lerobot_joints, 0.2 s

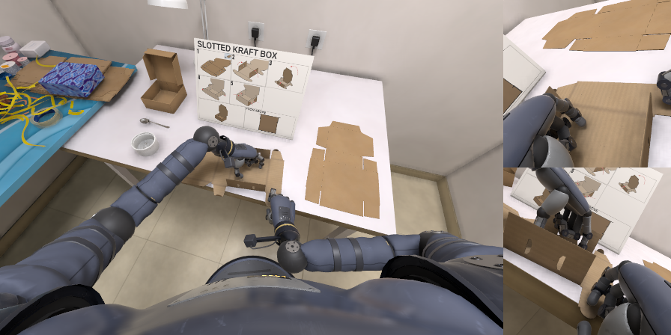R joints 17 38 -88 121 -43 -84 110, 355 -83 707, 43 16 -89, 89 -21 39, 10, tips 18 29 106, 18 65 107, 7 44 74, -10 40 66, -22 39 59. L joints 34 16 -49 85 60 -65 -18, 480 -30 728, -21 -11 -97, -44 90 -1, 41, tips 14 -10 119, 15 -89 123, 7 -43 74, -10 -41 66, -21 -39 60. Torso joints 648. Base. Head -5 58. Camera 116 -5 1345, 53 -4 -85, -8 -100 0
{"right_j1.pos": 17.4, "right_j2.pos": 38.0, "right_j3.pos": -88.2, "right_j4.pos": 120.8, "right_j5.pos": -43.4, "right_j6.pos": -83.6, "right_j7.pos": 109.5, "right_grip.pos": 11, "right_thumb_x.pos": 17.9, "right_thumb_y.pos": 29.2, "right_thumb_z.pos": 106.3, "right_index_x.pos": 18.0, "right_index_y.pos": 64.9, "right_index_z.pos": 107.2, "right_middle_x.pos": 6.6, "right_middle_y.pos": 43.8, "right_middle_z.pos": 73.9, "right_ring_x.pos": -9.9, "right_ring_y.pos": 40.5, "right_ring_z.pos": 65.7, "right_little_x.pos": -21.7, "right_little_y.pos": 39.3, "right_little_z.pos": 59.5, "left_j1.pos": 34.3, "left_j2.pos": 16.2, "left_j3.pos": -49.4, "left_j4.pos": 85.0, "left_j5.pos": 60.0, "left_j6.pos": -65.3, "left_j7.pos": -18.3, "left_grip.pos": 43, "left_thumb_x.pos": 13.6, "left_thumb_y.pos": -10.3, "left_thumb_z.pos": 119.2, "left_index_x.pos": 14.7, "left_index_y.pos": -89.4, "left_index_z.pos": 122.6, "left_middle_x.pos": 6.5, "left_middle_y.pos": -43.5, "left_middle_z.pos": 73.9, "left_ring_x.pos": -9.5, "left_ring_y.pos": -40.6, "left_ring_z.pos": 66.3, "left_little_x.pos": -21.0, "left_little_y.pos": -38.9, "left_little_z.pos": 59.5, "t1.pos": 648.1, "forward.pos": 0.0, "left.pos": 0.0, "turn_left.pos": 0.0, "pan.pos": -4.6, "tilt.pos": 58.3}

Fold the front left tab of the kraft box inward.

{"right_j1.pos": 17.6, "right_j2.pos": 38.0, "right_j3.pos": -88.0, "right_j4.pos": 120.6, "right_j5.pos": -42.6, "right_j6.pos": -83.3, "right_j7.pos": 109.5, "right_grip.pos": 11, "right_thumb_x.pos": 17.9, "right_thumb_y.pos": 29.4, "right_thumb_z.pos": 106.6, "right_index_x.pos": 17.8, "right_index_y.pos": 64.6, "right_index_z.pos": 107.8, "right_middle_x.pos": 6.6, "right_middle_y.pos": 43.8, "right_middle_z.pos": 73.6, "right_ring_x.pos": -10.0, "right_ring_y.pos": 40.5, "right_ring_z.pos": 65.3, "right_little_x.pos": -21.3, "right_little_y.pos": 39.4, "right_little_z.pos": 59.1, "left_j1.pos": 34.1, "left_j2.pos": 15.9, "left_j3.pos": -49.8, "left_j4.pos": 83.4, "left_j5.pos": 59.8, "left_j6.pos": -65.2, "left_j7.pos": -18.7, "left_grip.pos": 45, "left_thumb_x.pos": 11.5, "left_thumb_y.pos": -9.4, "left_thumb_z.pos": 119.2, "left_index_x.pos": 14.7, "left_index_y.pos": -91.1, "left_index_z.pos": 122.6, "left_middle_x.pos": 6.5, "left_middle_y.pos": -43.5, "left_middle_z.pos": 74.0, "left_ring_x.pos": -9.6, "left_ring_y.pos": -40.7, "left_ring_z.pos": 66.3, "left_little_x.pos": -20.8, "left_little_y.pos": -38.9, "left_little_z.pos": 59.5, "t1.pos": 647.4, "forward.pos": 0.0, "left.pos": 0.0, "turn_left.pos": 0.0, "pan.pos": -4.5, "tilt.pos": 58.3}
